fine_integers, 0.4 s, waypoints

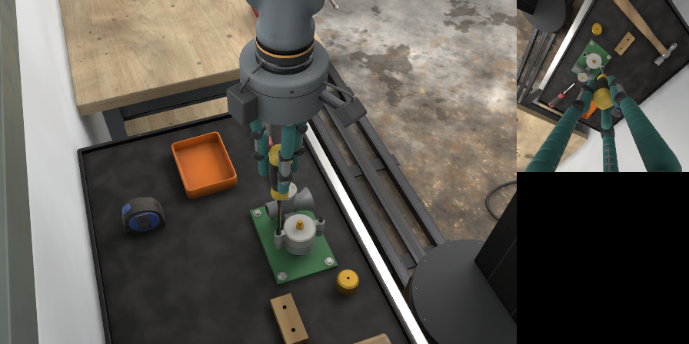R 688 29 1204, 2 2 -100, 16 99 2, 31. Base. Camera 850 456 1775, -18 -60 -78, -95 32 -2
68801,2910,120354,2511,31144,299,3105,0,0,0

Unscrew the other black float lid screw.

69047,2823,120159,-12168,28872,359,90,0,2,0
